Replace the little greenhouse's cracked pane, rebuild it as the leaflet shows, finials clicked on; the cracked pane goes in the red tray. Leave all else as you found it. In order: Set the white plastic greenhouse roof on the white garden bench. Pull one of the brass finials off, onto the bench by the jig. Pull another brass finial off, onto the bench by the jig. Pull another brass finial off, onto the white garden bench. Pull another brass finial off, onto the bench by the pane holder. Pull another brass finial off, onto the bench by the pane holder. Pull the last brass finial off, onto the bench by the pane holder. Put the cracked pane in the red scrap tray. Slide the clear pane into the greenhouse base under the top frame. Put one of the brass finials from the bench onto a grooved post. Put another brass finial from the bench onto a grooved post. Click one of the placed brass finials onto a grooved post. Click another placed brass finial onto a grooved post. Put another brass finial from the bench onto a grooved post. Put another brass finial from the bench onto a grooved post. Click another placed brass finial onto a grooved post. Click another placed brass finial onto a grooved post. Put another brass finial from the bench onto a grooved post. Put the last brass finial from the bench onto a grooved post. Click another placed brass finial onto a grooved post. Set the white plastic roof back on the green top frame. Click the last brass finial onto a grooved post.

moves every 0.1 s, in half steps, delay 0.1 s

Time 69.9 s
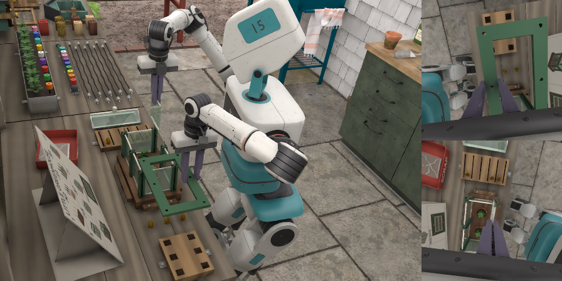C535 R476701581500600501592500540003e498647651 L510722508500600500409500459030e565658458

R510538493e494508503
R501534499
R500520500
R500508500
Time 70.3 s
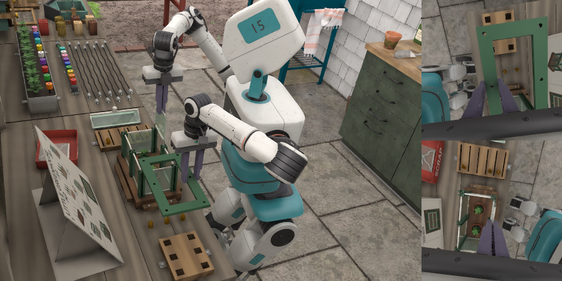C535 R479708578500600500592500540003e497648651 L510722508500600500409500459030e565658458

hold
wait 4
R499500501
hold
hold
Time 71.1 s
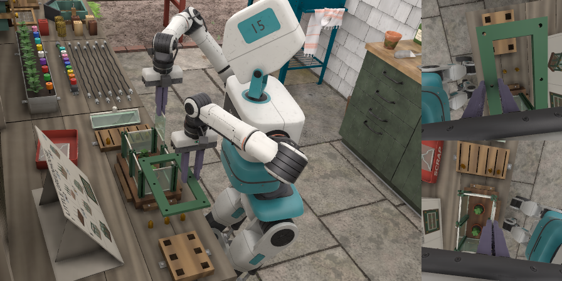C535 R479709578500600500592500540003e496649651 L510722508500600500409500459030e565658458

hold
R500506500
R500512500
R500516500
R500514500
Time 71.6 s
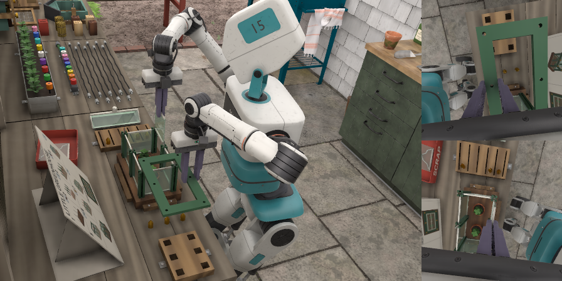C535 R479711578500600500592500540003e496649651 L510722508500600500409500459030e565658458

R501508501
hold
hold
R500520500
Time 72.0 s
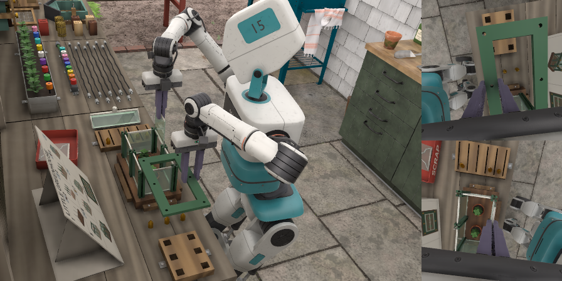C535 R479713578500600500592500540003e495650651 L510722508500600500409500459030e565658458

R500542500
R500558500
R500562500e489514503
R499564499e489514500
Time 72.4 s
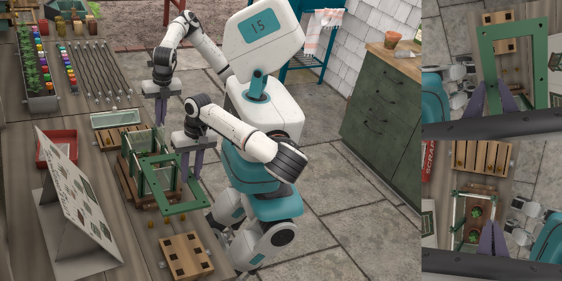C535 R479723578500600500592500540003e493652652 L510722508500600500409500459030e565658458

R500562500e486516500
R500552500e487514499
R500538500e492510500
R500526500
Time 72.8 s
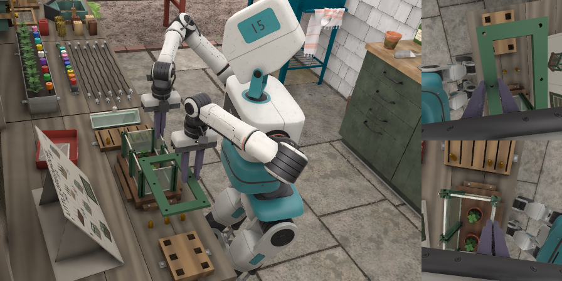C535 R479735578500600500592500540003e490655651 L510722508500600500409500459030e565658458

R500518500500500500527
R500512500
R500506500
R500502500
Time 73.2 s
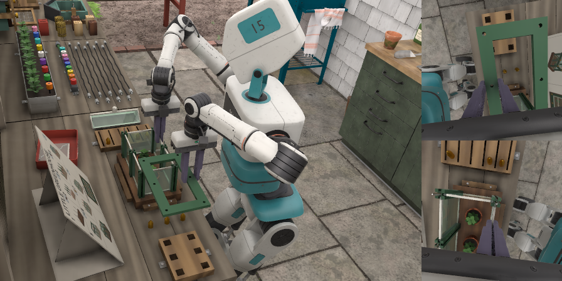C535 R479739578500600500592500540013e489657651 L510722508500600500409500459030e565658458

hold
hold
hold
hold
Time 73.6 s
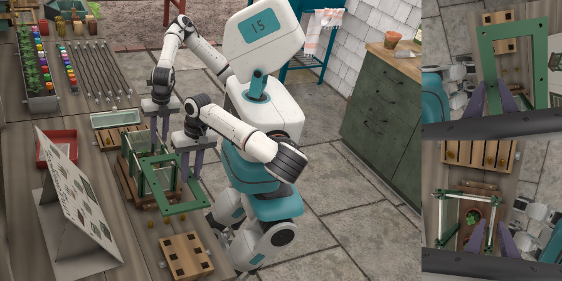C535 R479739578500600500592500540030e489657651 L510722508500600500409500459030e565658458

R500476500
R500450500
R500432503
R500430506500500500504
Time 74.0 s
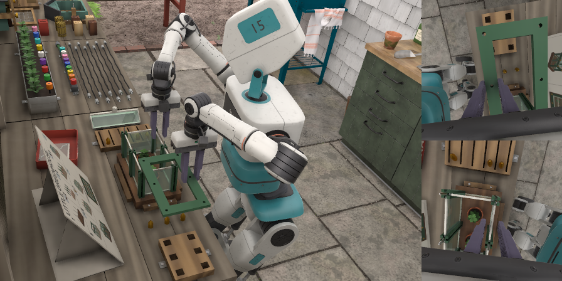C535 R479732578500600500592500540030e490656652 L510722508500600500409500459030e565658458

R496450510500494500500
R493478518500486500500e509496517 L499498504
R488494530500478500500 L490500521
R486500540500474500500 L482500544
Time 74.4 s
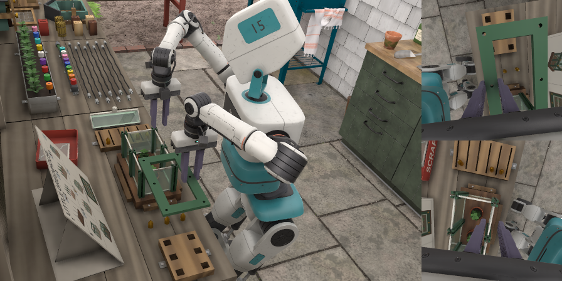C535 R478723581500600500588500547032e493653654 L510722509500600500409500459030e565658458

R482504547500470500500 L471500567
R482504550500466500500 L464500585e440460559
R482506553500464500500 L462502594501502501500e439462569
R482506553500464500500 L460502595e437470573
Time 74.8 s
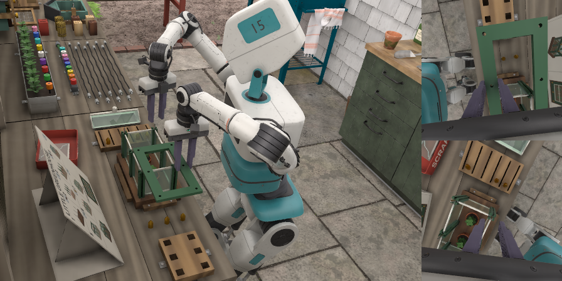C535 R474723592500600500574500567034e493658664 L503722525501600499409500460030e554652467

R481506551501466501500 L460502595e437478576
R482506550501466501500 L459500597e440484579
R484510548501464499500 L459500597e446490581
R484512543501464499500 L462502594e450496583
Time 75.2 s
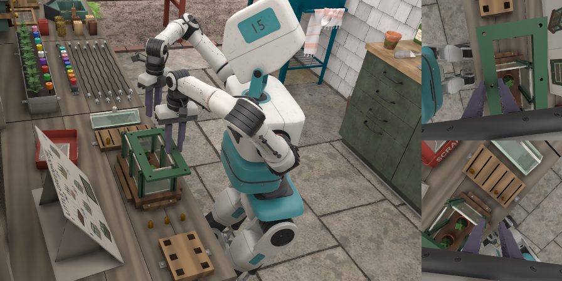C535 R470725603500600500554500584034e494663673 L493723546500600500408500460030e540646485

R485516538500466500500 L464502583e459502574
R488520536500466500500 L471504570e467506563
R489524531501466501500 L481512546e478506540
R490526527501466501500 L489518523
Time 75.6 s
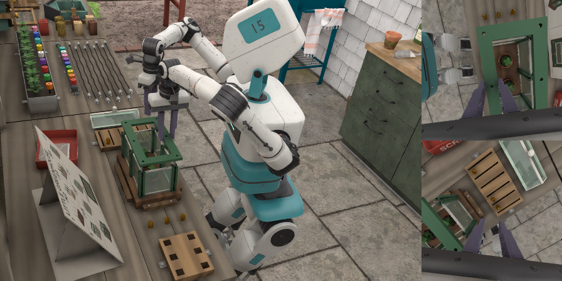C535 R467729612500600500529500596034e495669680 L486724563500600500408500460030e530646501

R493530521500466500500 L496512507
R493536518500466500500 L499504501
R493540516500464500500
R496542513500464500500
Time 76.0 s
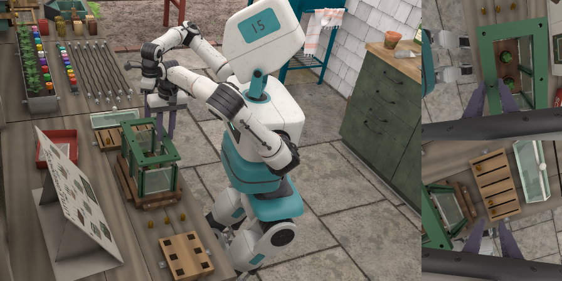C535 R465736616500600500503500600034e496675684 L485726565500600500408500460030e528647504

R497546509501466501500e500516508
R499550504501466501500e499516507
R499550501500466500500e496518504
R500548500500468500500
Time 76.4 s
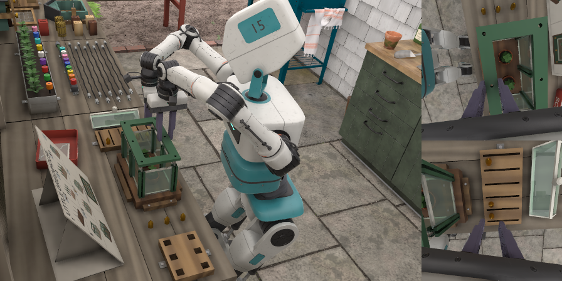C535 R464747618500600500476500597034e495679686 L485726565500600500408500460030e528647504

R500538500500476500500
R500526500500484500500
R500512500
hold
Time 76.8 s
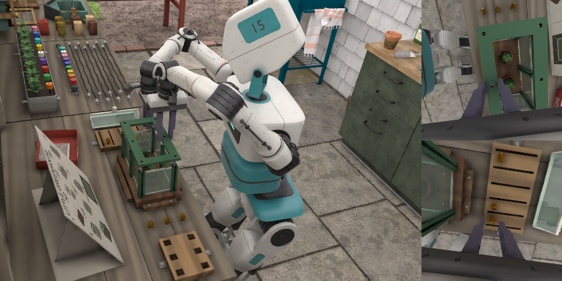C535 R464754618500600500460500592034e494683687 L485726565500600500408500460030e528647504

R500500500
hold
L501500499
L501506499
L500512497500498500500
L500520497
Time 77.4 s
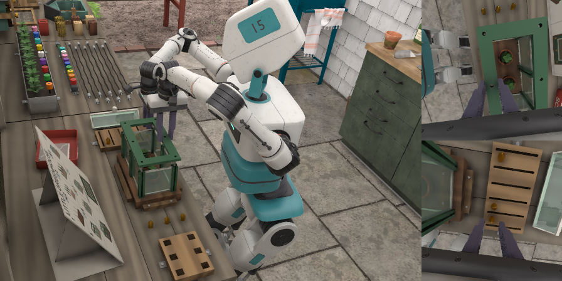C535 R464755618500600500460500592034e494683687 L485727565500600500408500460030e528647504

L501526499
L500526500
L500520500500500500516
L500512500
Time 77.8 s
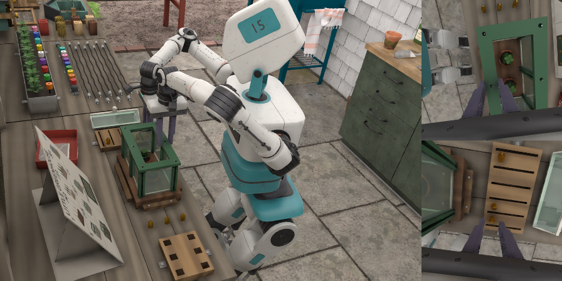C535 R464755618500600500460500592034e494683687 L485732565500600500409500459030e526649503

L500506500
hold
L500502500
hold
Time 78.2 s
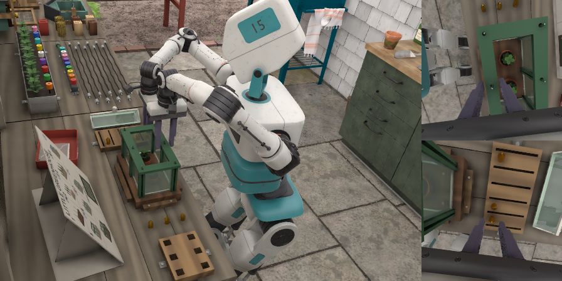C535 R464755618500600500460500592034e494683687 L485734565500600500409500459046e526649504

hold
hold
hold
L500478500
L500454500500500500488
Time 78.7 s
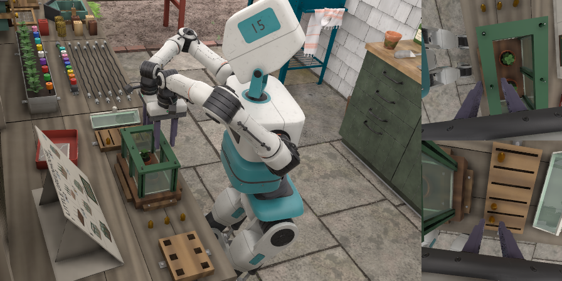C535 R464755618500600500460500592034e494683687 L485734564500600500409500459046e526650503

L503448494500502500500
L507456487500506500500
L510474476500512500500
L515490464500520500500e518496467
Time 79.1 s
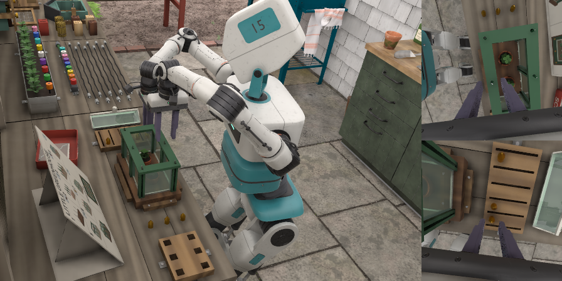C535 R464755618500600500460500592034e494683687 L486724563500600500408500461035e528647502

L519500452500526500500
L525504443500532500500
L526506439499534499500
L526504436499534499500
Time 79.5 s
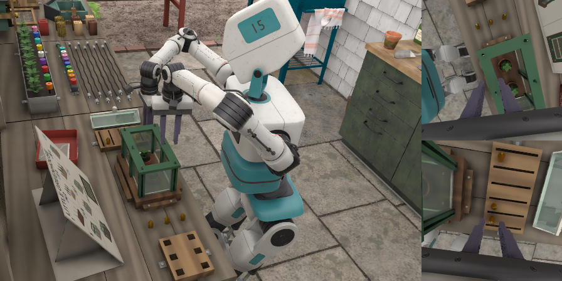C535 R464755618500600500460500592034e494683687 L490723553500600501402500480034e533648491

L527504437499534499500
L527504437500534500500e532516444
L526504439500532500500e536516446
L526504439499532499500
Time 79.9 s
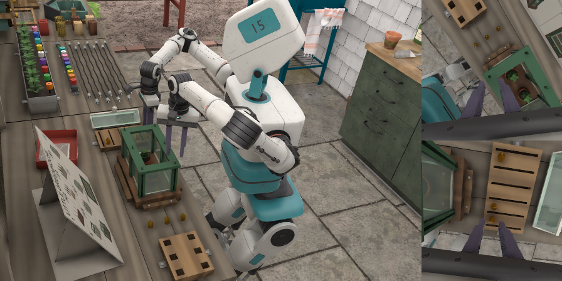C535 R464755618500600500460500592034e494683687 L497724539500600501400500506034e539652477

L525508440499534499500
L523510442499534499500
L522514449499534499500
L519520454499534501500
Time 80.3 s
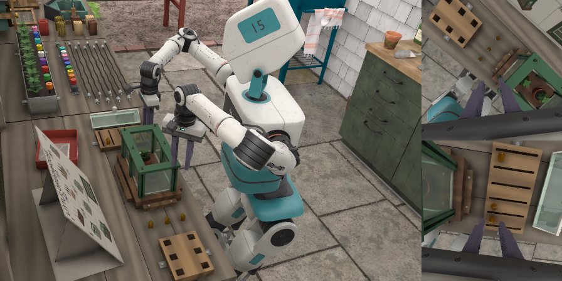C535 R464755618500600500460500592034e494683687 L502726526500600500405500532034e547658465

L516526460499532501500e525526469
L515530467499532499500e521522476
L512536473499532499500
L510544476499532499500
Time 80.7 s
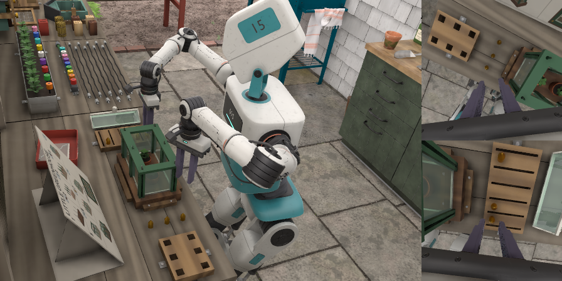C535 R464755618500600500460500592034e494683687 L506731517499600500416499555034e553665458

L507550482500534500500
L504554487500534500500
L503560494500532500500
L501564499500532500500
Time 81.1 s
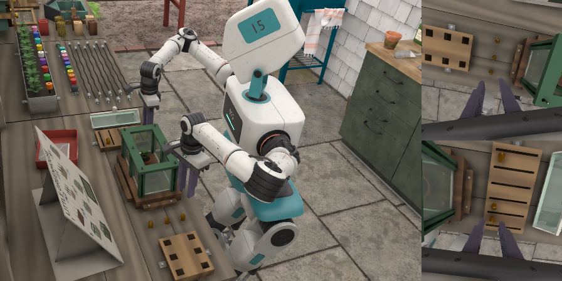C535 R464754618500600500460500592034e494683687 L508742513500600500433500575034e554672454

L500564500500532500500e489518497
L500558500500530500500e489514500
L500544500500522500500e490516499
L500530500500514500500e491518497
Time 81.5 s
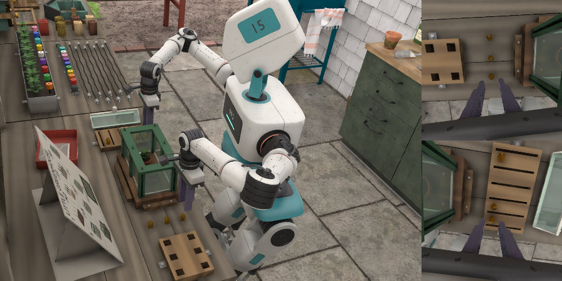C535 R464754618500600500460500592034e494683687 L508756513500600500453500589034e552677452

L500514500499508501500e496508499
L500504500
hold
hold
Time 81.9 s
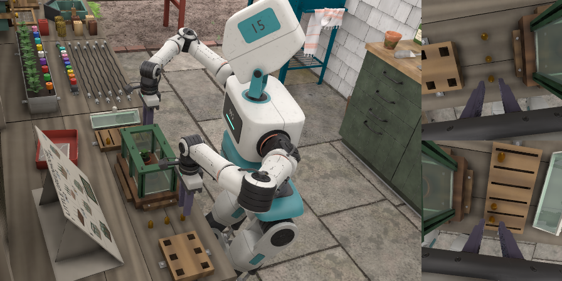C535 R464755618500600500460500592034e494683687 L508760513500600500460500592034e550679452

R499520499 L499520499
R499538499 L497538497
R499540499 L497540497
R499532499500500500466 L499532499500500500466
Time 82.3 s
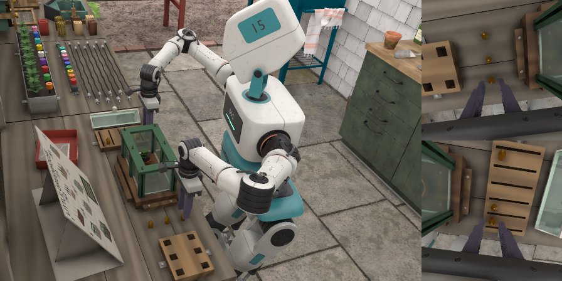C535 R464759618500600500460500592034e493684687 L508764512500600500460500592034e549681452

R500520500 L499520499
R499510501 L499508499
L500502500
hold
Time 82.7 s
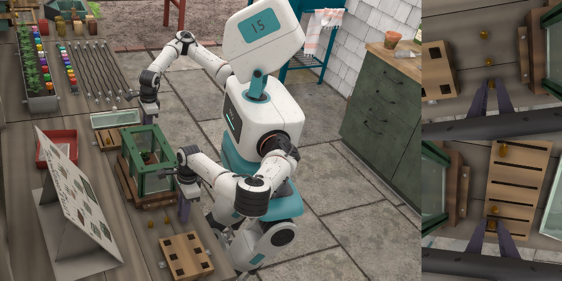C535 R464764618500600500460500592017e493686686 L508769512500600500460500592017e548683452

hold
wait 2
R500480500 L500478500
R500456500 L500452500
R500432500e510472501 L500426500e518468501
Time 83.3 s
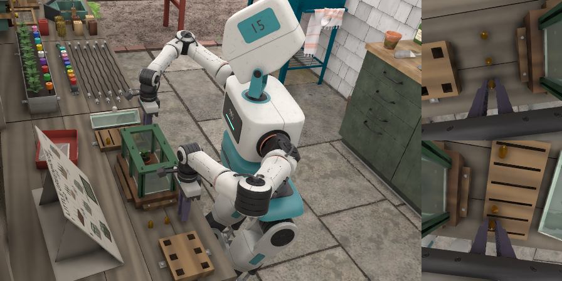C535 R464761618500600500460500592017e493686686 L508766512500600500460500592017e549683452

R500416500e511464500 L500408500e521460504
R501406499e510464496 L500398500e520462505
R503404494e506466491 L499398501e514464508
R507406484e501462482 L496400510e504460515
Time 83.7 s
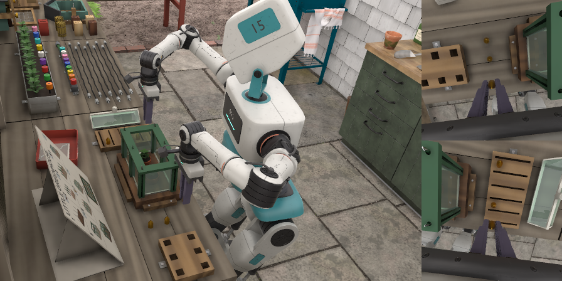C535 R464742617500600500460500592017e495679686 L508745512499600500460500592017e553675453

R509412470e497458472 L492404523e492454526
R518428450e488456458 L484416543e474450539
R525444432e484458448 L474432564e455450552
R527464420e482464441 L467456580501500499500e446456562
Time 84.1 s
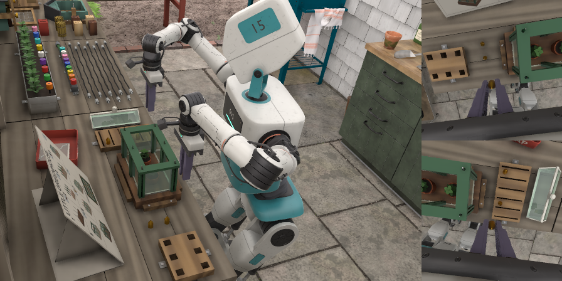C535 R467724609500600500460500592017e494670680 L505725519500600499460500592017e551665458

R529484419e482470441 L466476584e443466564
R523498433497498500500 L471494573e453478554
R516510455 L478508554
R510524476 L488522530
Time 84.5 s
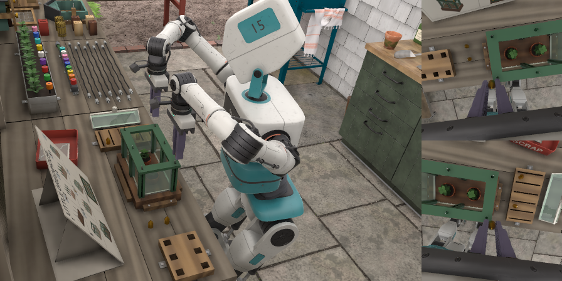C535 R473721593500600500460500592017e490663667 L498721536501600499460501592017e539657472

R503530491 L495530511
R500520497 L499520501
hold
hold
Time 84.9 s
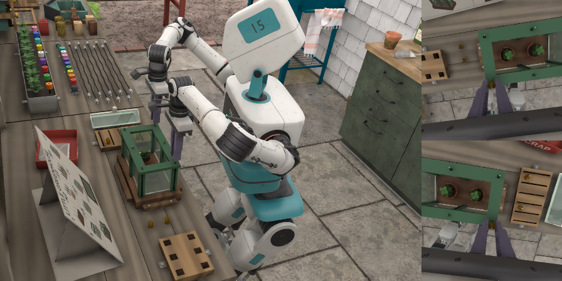C535 R474725591500600500460500591017e489664665 L497725538500600500460500592017e536658474

R499508501 L500510500
R497516500 L499518501
R497518500 L499518501
R499516501500500500513 L500516500500500500513
